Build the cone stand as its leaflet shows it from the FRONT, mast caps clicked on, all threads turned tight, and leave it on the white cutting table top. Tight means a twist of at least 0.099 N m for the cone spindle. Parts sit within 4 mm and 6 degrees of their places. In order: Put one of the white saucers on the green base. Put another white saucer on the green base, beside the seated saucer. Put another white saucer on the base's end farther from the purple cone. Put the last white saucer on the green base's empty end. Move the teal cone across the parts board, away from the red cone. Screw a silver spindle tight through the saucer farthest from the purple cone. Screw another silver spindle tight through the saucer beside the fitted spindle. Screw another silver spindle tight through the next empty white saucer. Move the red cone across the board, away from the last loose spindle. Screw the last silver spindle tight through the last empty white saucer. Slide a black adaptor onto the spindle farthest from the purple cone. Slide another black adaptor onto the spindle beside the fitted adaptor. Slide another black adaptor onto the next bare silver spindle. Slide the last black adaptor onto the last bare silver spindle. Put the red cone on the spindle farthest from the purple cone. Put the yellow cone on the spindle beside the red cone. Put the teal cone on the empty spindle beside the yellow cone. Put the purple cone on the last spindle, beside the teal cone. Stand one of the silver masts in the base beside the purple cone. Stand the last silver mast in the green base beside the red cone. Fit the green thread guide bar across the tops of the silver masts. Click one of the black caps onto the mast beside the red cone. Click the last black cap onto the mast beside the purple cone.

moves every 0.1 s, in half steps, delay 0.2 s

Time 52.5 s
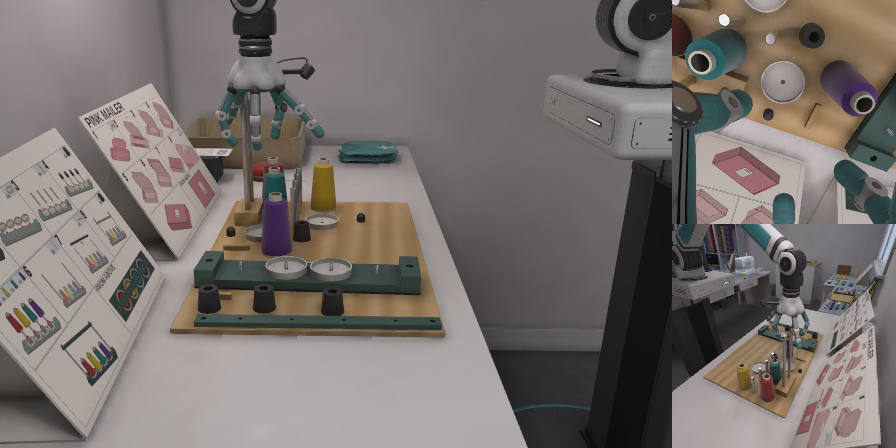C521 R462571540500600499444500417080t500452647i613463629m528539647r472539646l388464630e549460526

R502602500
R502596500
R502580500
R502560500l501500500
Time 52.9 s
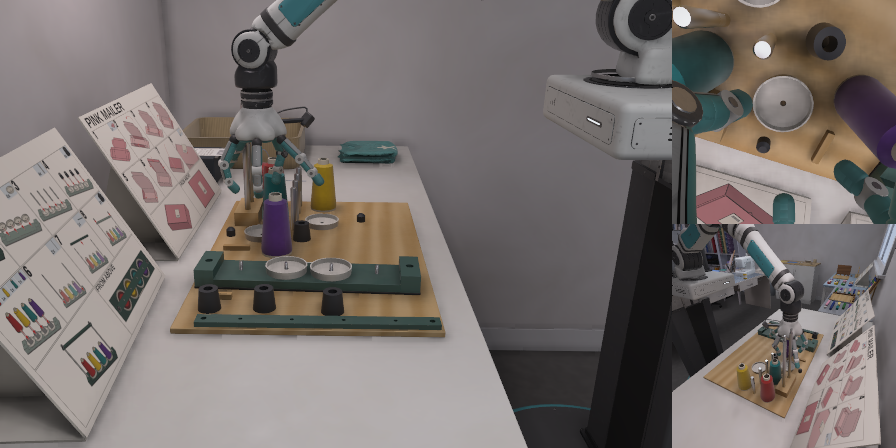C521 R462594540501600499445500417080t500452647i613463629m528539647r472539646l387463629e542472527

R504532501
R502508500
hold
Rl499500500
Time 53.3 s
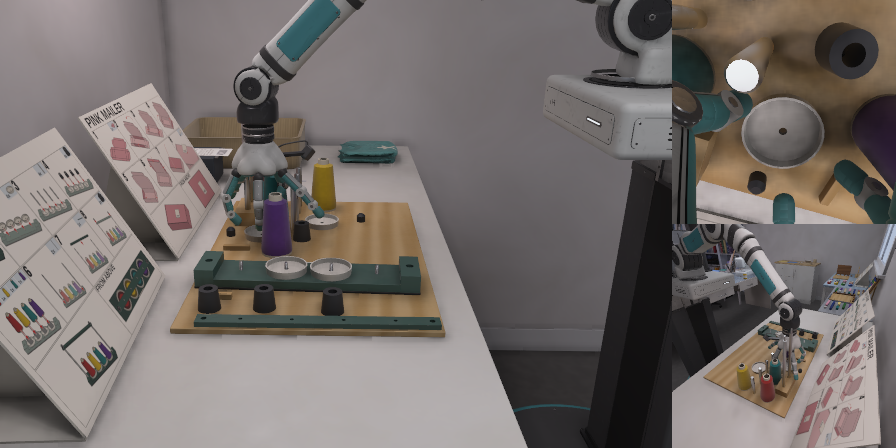C521 R462605540500600499445500417080t500452647i613463629m528539647r472539646l388463629e540477527

Rl500500501
Rl500500501
R502500500
R502506500
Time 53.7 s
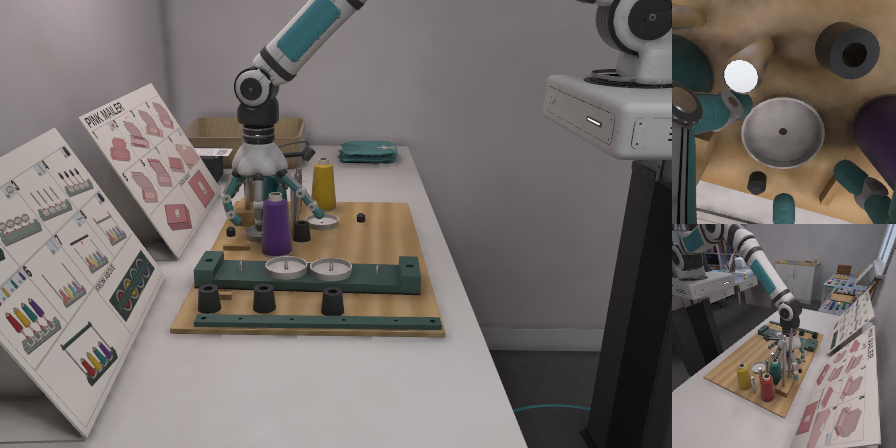C521 R462605540500600499445500417080t500452647i613463629m528539647r472539646l387463629e540477527

R500514500l499500499
R500522500
R500524500
R502522500
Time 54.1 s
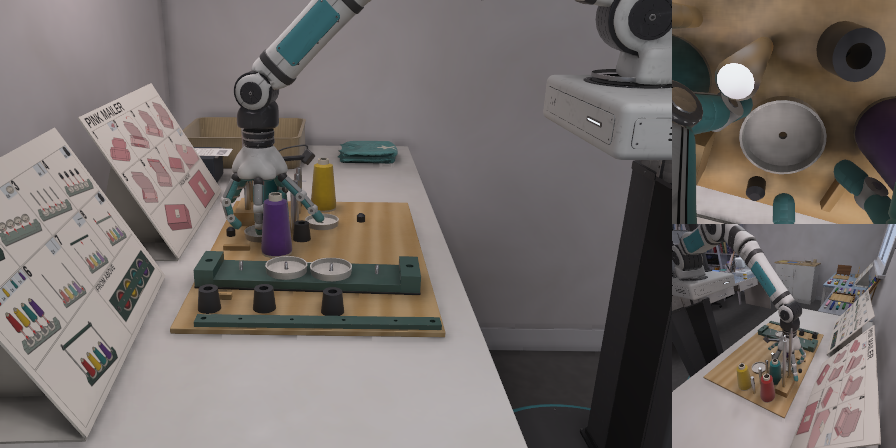C521 R462609540500600499445500417080t500452647i613463629m528539647r472539646l389464631e539479527

R502516500
R502508502
hold
hold
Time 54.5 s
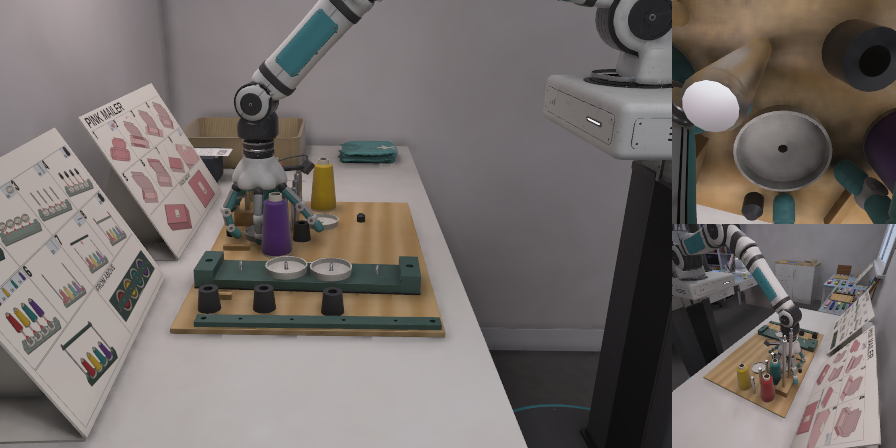C521 R462612540500600499445500417080t500452647i613463629m528539647r472539646l389464631e538482527

hold
Rl498499497
hold
R502498498l497499497
hold
Rl497498496
hold
Rl498499498
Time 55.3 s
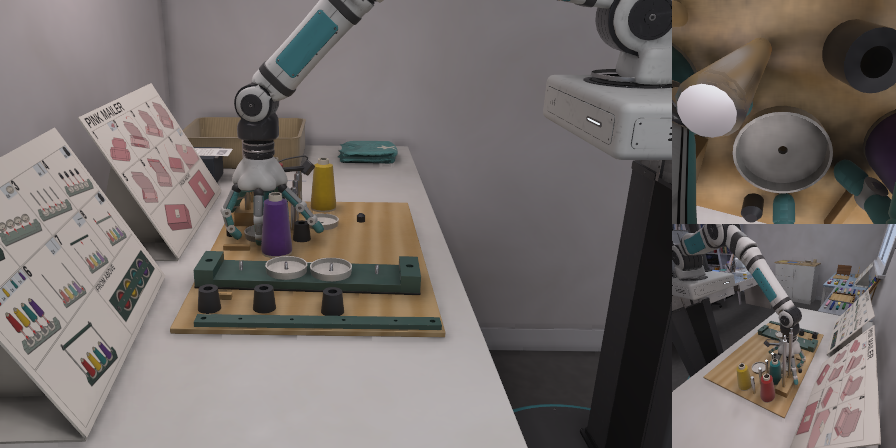C521 R462612540500600500445500417080t500452647i613463629m528538647r472539646l388464630e538482527

Rt500502500m499499500r501499500l499500498
Rt500505500m497496500r503496500
Rt500505500l499500499
Rt500505500m497496500r503496500
Rt500505500m497496500r503496500
Rt500505500m497496500r503496500
Rt500501500m500499500r503496500
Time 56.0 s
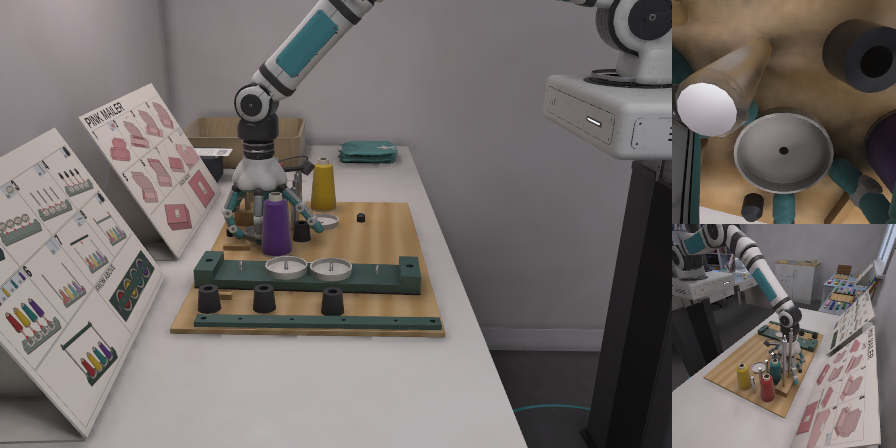C521 R462612540500600500445500417068t500459647i613463629m525534647r475534647l389464631e538482527

Rt500504499i499500501m498497499r502498499l499499499
Rt500509497i497501503m496494498r504495498l501500501
Rt500513496i494502505m493491497r505492497l505501504
R502494500t500512496i494502505l508502506
R502466500i494502505r506492497
R504434499i494502505m494491497l506502505
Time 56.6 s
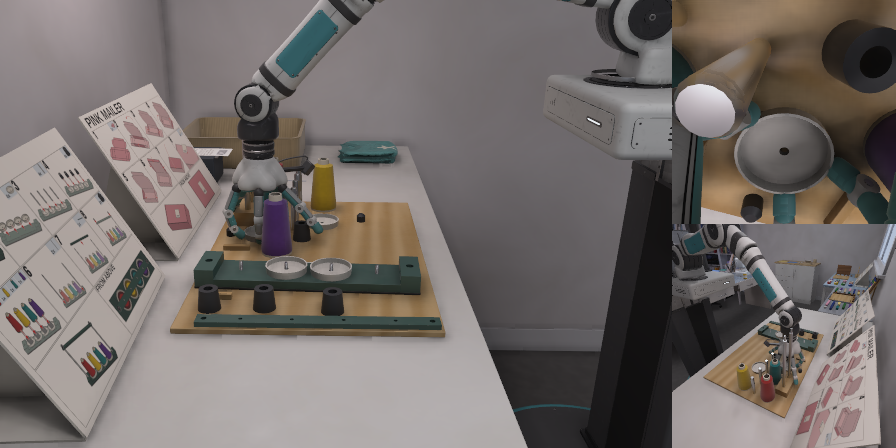C521 R462612540500600500445500417065t500460646i608465633m524533647r476533646l392465633e538482527

R503406496i494502504l506502504
R504394490i494502504l506502504
R510394477500498500500i494502504l506502504
R516402462i494502504l507502504
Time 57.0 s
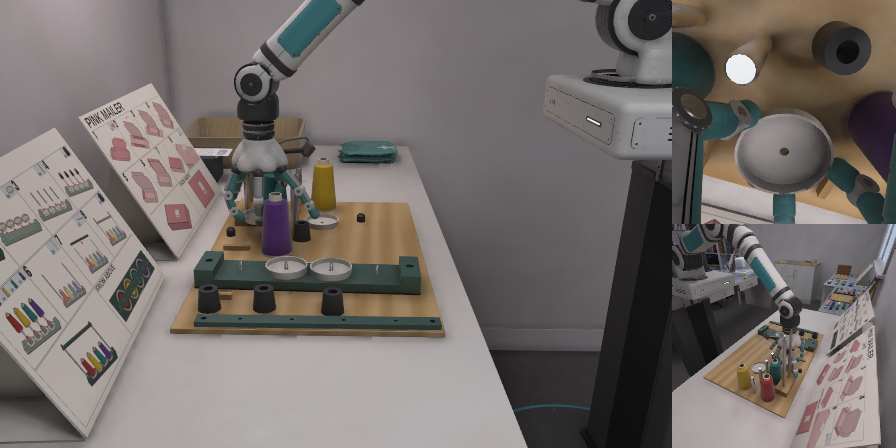C521 R462597539500600500445499417065t500460646i601467638m524533647r476533646l399467639e543470526

R520420453500496498500i493502504l506502504
R523444445500494498500i493502504
R534470429500492500500i495502503l503501501
R548488415500490500500i496502502l501500500
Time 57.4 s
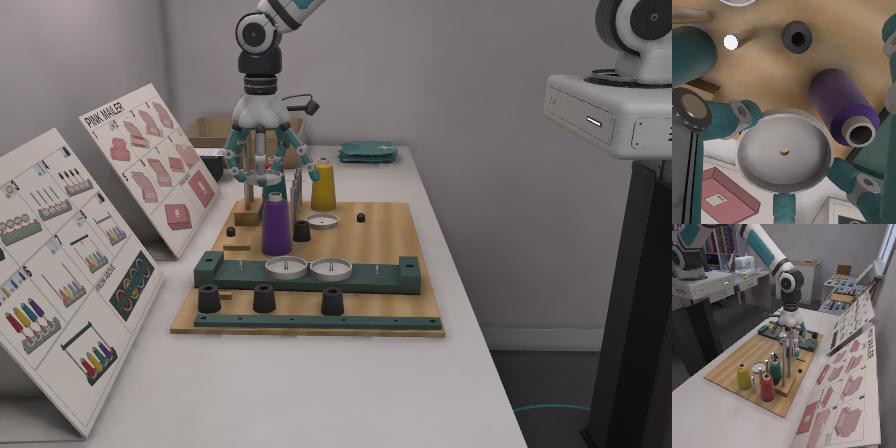C521 R466578531500600500447500415065t500460646i594469643m524533647r477533646l406470643e550457520

R561496411500490500500
R567500412498490500500l503501501
R574502419498490498500
R579508426500490498500
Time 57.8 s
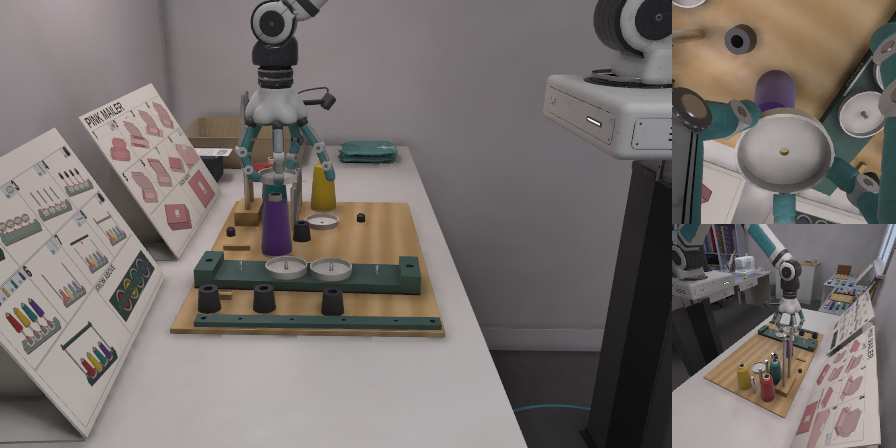C521 R476576512499600500453500412065t500460646i589471645m524533647r477533646l408470644e557448512

R581524438500490500500
R579540448498490500500
R578554456498490500500
R578562460498492500500
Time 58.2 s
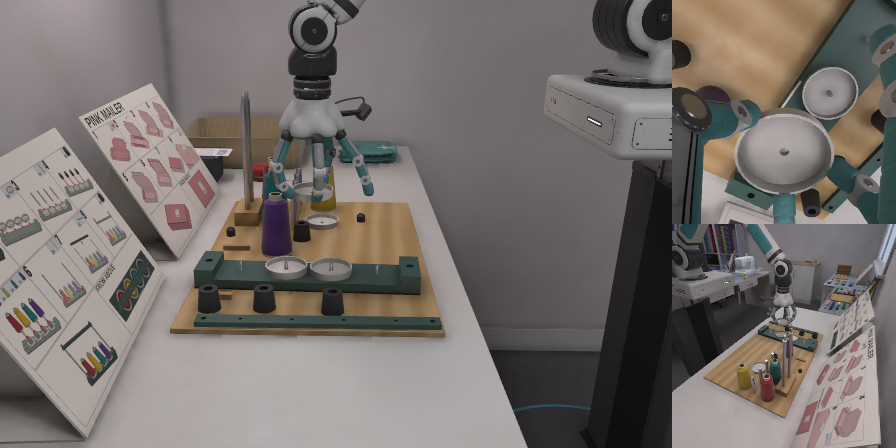C521 R493580497499600501460500408065t500460646i589471645m524533647r477533646l411471645e563443505

R576566468500494498500
R569564475500494500500
R554558482498494500500
R536548490
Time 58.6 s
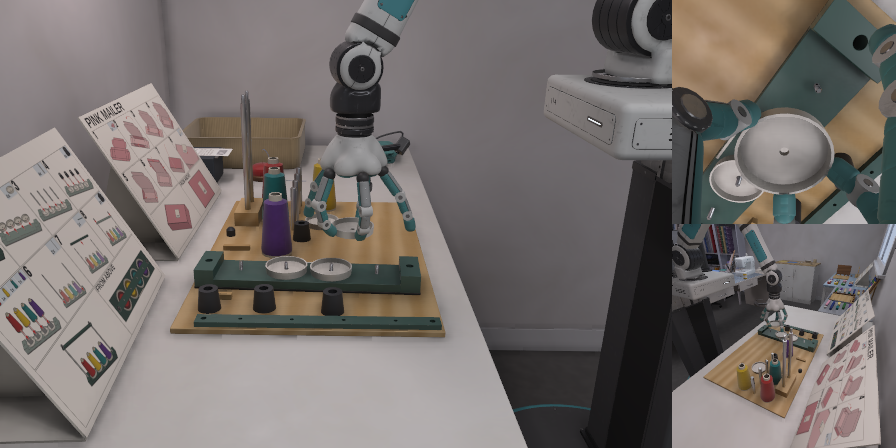C521 R509594488500600501465501406065t500460646i589471645m524533647r477533646l411471645e562445499

R517526497
hold
R502498502
hold
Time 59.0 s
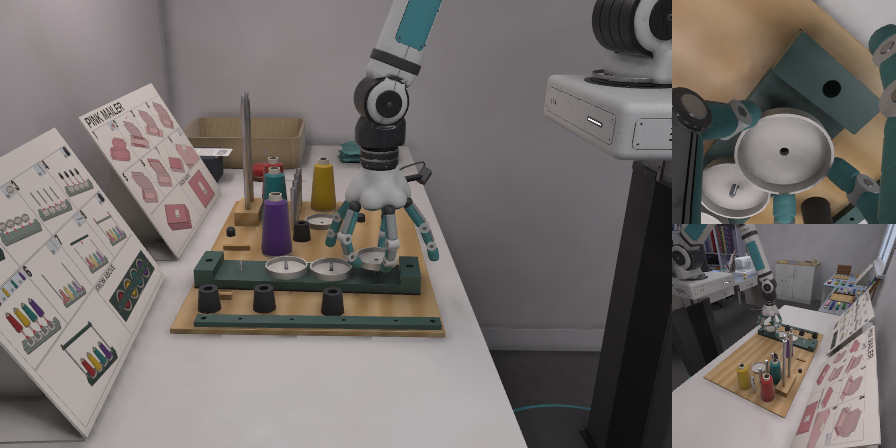C521 R515603486500600500467500406065t500460646i589471645m524533647r477533646l411471645e559448497

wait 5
R502498502
R503500505
R503502505
R503502505
R502504502
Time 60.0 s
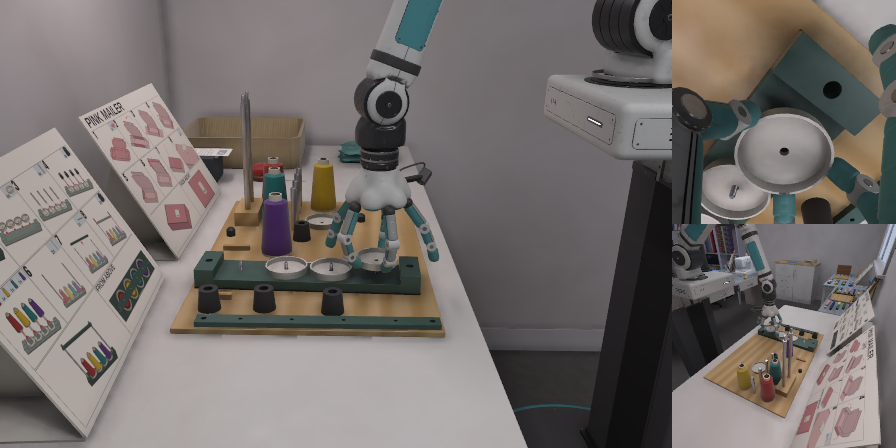C521 R515603487500600500467500406065t500460646i589471645m524533647r477533646l411471645e559449498

R502508502
R502510500
R502508502
R502508502
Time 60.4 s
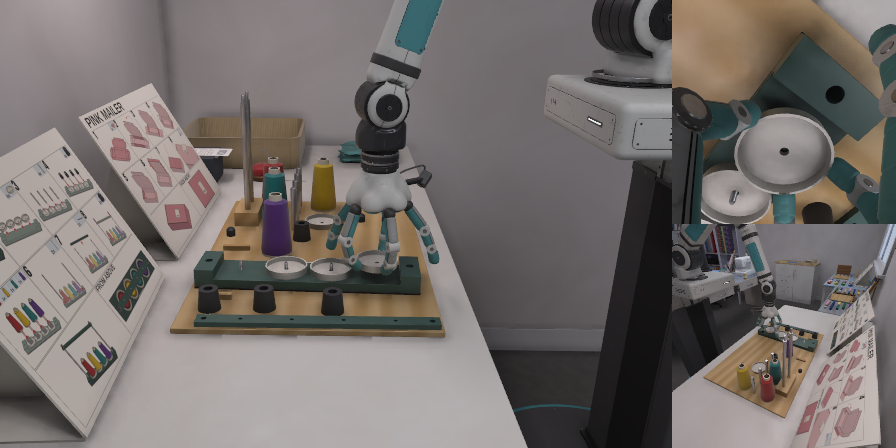C521 R515605487500600500467500406065t500460646i589471645m524533647r477533646l411471645e557450497

R502510502
R502510500
R502510500
R502506502
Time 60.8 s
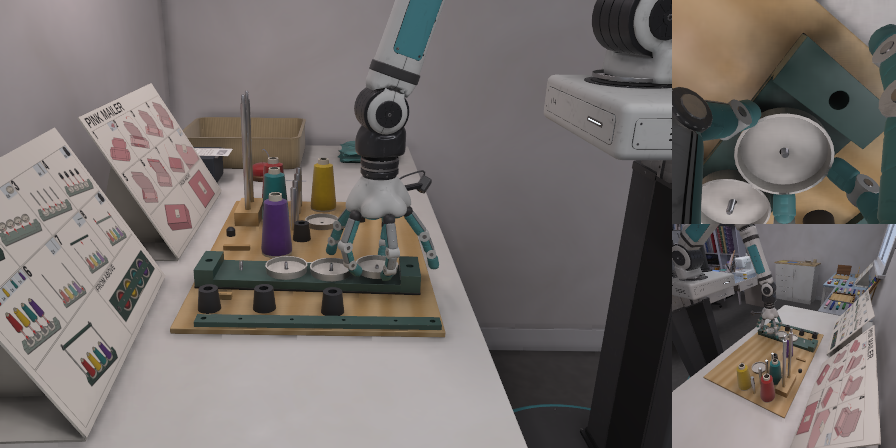C521 R516607487500600500467500406065t500460646i589471645m524533647r477533646l411471645e556452497

hold
R502498502
hold
hold
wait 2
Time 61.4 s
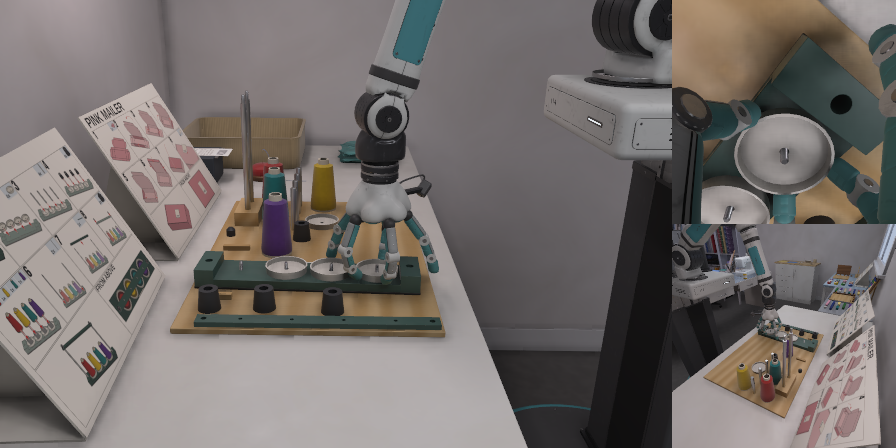C521 R516608487500600500467500406066t500459647i589471645m524534647r476533646l411471645e555452497

hold
Rt500507498m496494498r503495499
Rt500501500m499499500r501499500
Rt500499500m500501500r500501500
R502498502500502500500m500501500r500501500
Rt500499500m500501500r499501500
R502492502m501501500
R498472510500506502500t500496500m503503500r497503500
R494452525500514502500t500494500i511496494m504504500r496504500l489496494
R485448552500532500500i515495491m503503500r497504500l484495491
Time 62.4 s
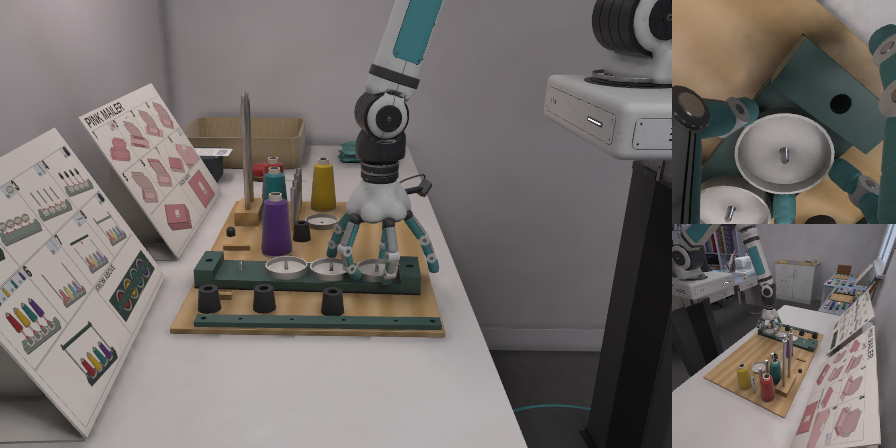C521 R516607487500600500466500406069t500458647i589471645m525535647r475535647l411471645e557450498

R477456575500550498500i516495490m501502500l484495490
R471466590500562500500i512496491l488496491
R468472598500568500500i510497492l491497493
R469474600500570500500l494498495
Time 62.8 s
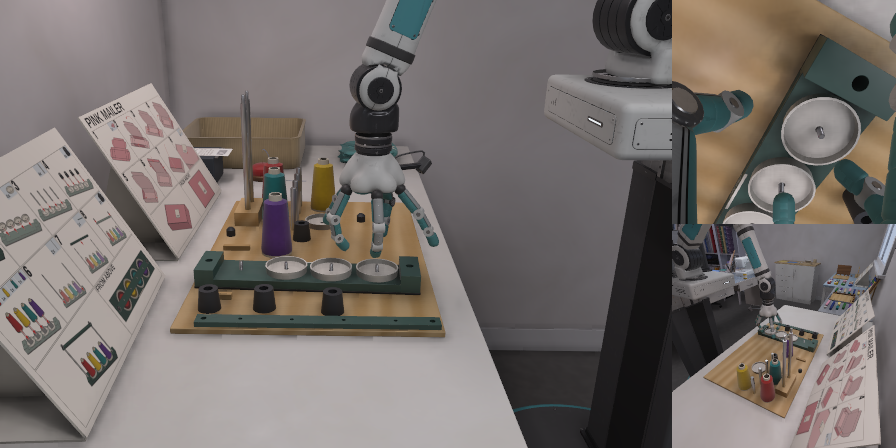C521 R511597499500600500441500420080t500452647i604466636m528539647r472539647l395466636e561445507

R467474600502570500500
R468474598502568500500i502499498l499499498
R470476598500568500500
R469476600500570500500l499500499
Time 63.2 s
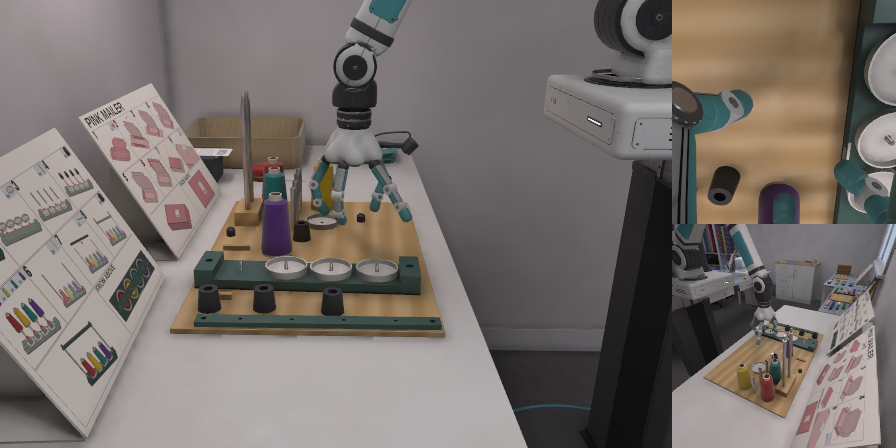C521 R504591521500600500408500460080t500452647i612464630m528539647r472539647l388464630e561444518

R469476600502568500500
R470480596502566500500l499500500
R471488590500564500500
R476508571500550500500
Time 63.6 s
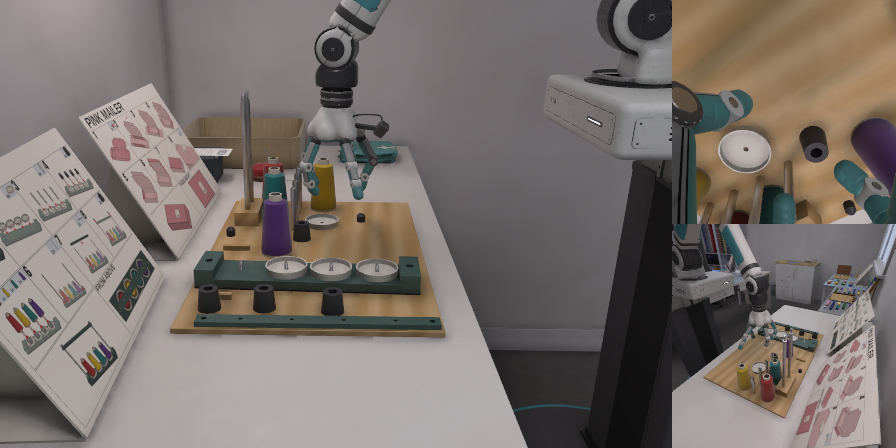C521 R497587542500600500401500511080t500452647i613463629m528539647r472539647l387463629e561446528

R486530550502534500500
R491554529502520500500
R495572515500512502500
R499572506
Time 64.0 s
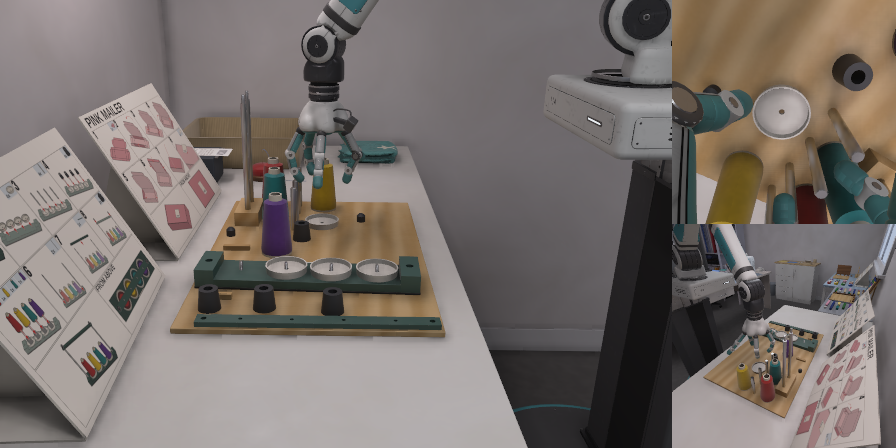C521 R492590556500600500410500543080t500452647i613463629m528539647r472539647l387463629e556453535

R502558502502502500500
R502530500
R502508500
R502498500
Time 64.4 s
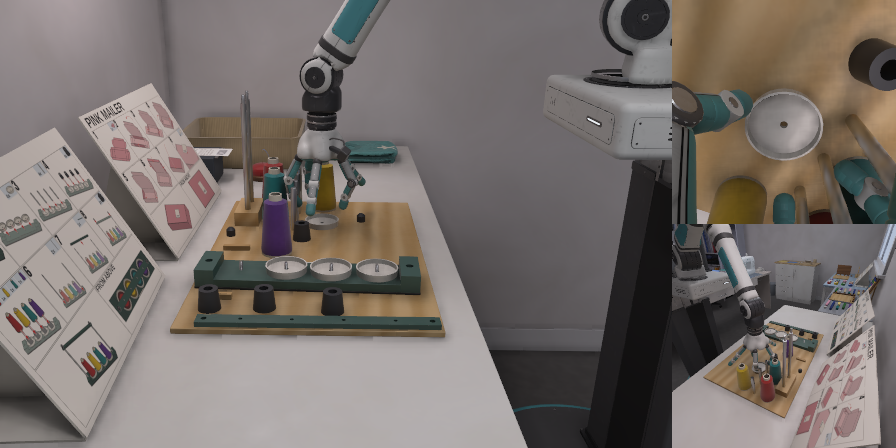C521 R492605557500600500412500547080t500452647i613463629m528539647r472539647l387463629e551461537

hold
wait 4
R502498498
hold
hold
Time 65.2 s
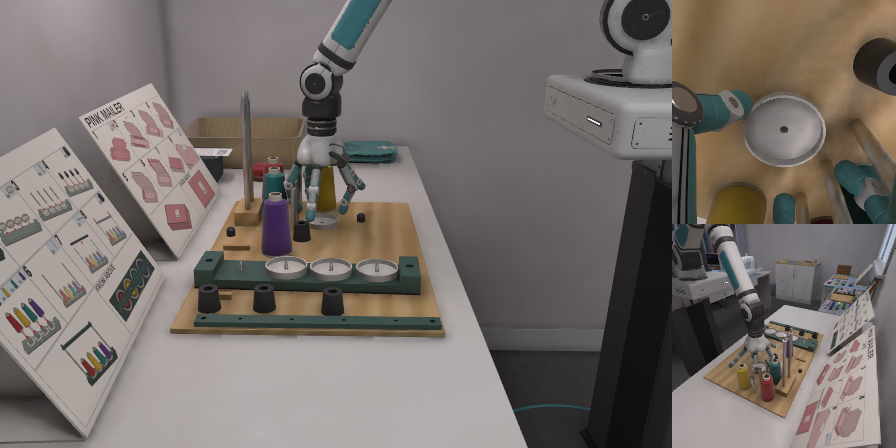C521 R492605557500600500412500547080t500452647i613463629m528539647r472539647l387463629e551461537

hold
R502506500
R502516500
R502524500
R502524500
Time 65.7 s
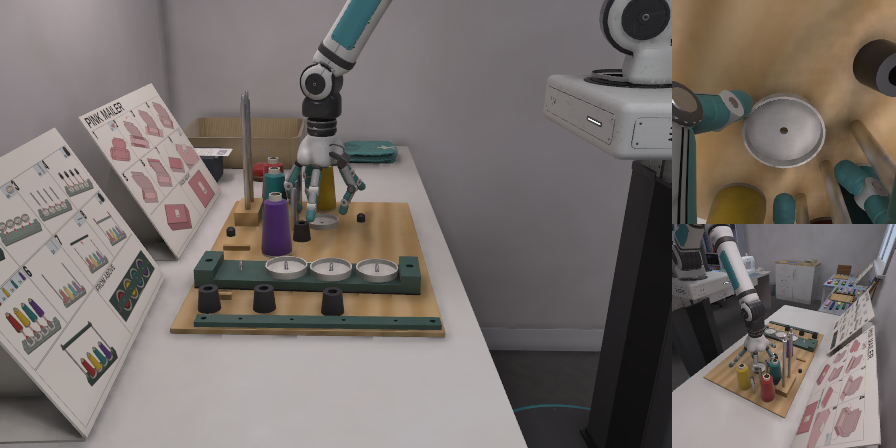C521 R492606557500600500412500547080t500452647i613463629m528539647r472539647l387463629e550462537

R502522502
R502518500
R502510500
hold
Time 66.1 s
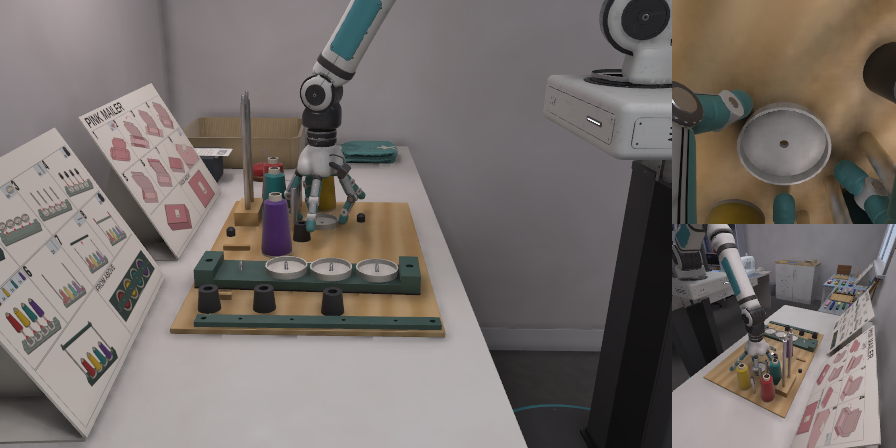C521 R492612557500600500412500547080t500452647i613463629m528539647r472539647l387463629e548466538

hold
hold
Rt500504500m498497500r502497500
Rt500505500m497496500r503496500
Rt500505500m497496500r503496500
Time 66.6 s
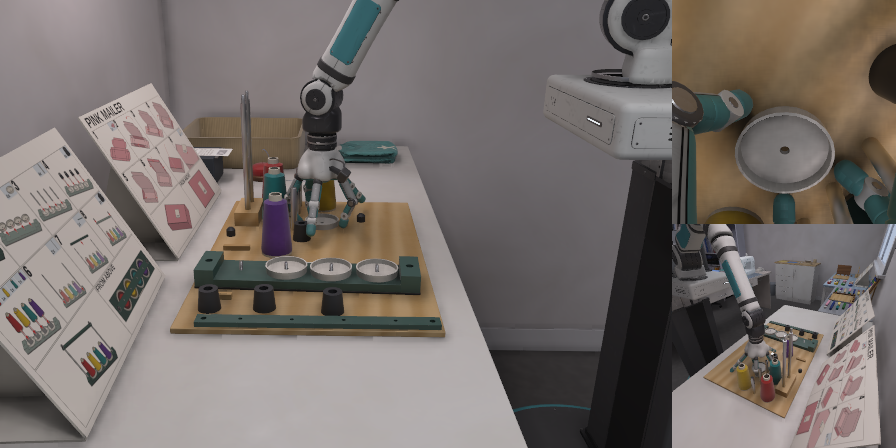C521 R492612557500600500412500547079t500453647i613463629m528538647r472539647l387463629e548466538

Rt500505500m497496500r503496500
Rt500505500m497496500r503496500
Rt500505500m497496500r503496500
Rt500502499m499498499r501499499
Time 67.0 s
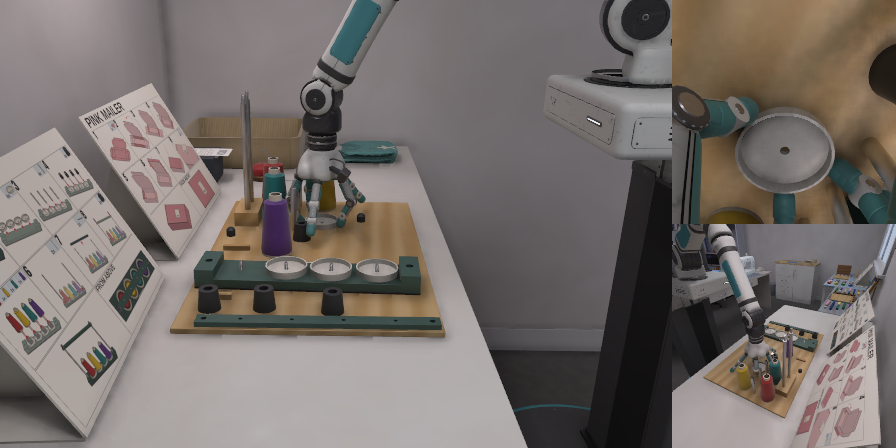C521 R492612557500600500412500547067t500459647i613463629m524534647r476534647l387463629e548466538

Rt500506497i497501503m497495498r503496498l502500501
Rt500511496i494502505m495492497r505493497l505502504
Rt500512496i494502505m494491497r506492497l506502505
R500480500i494502505l506502505
R502450500t500511497i494502505l506502505
R500420498500502502500i494502505r505492498l506502505
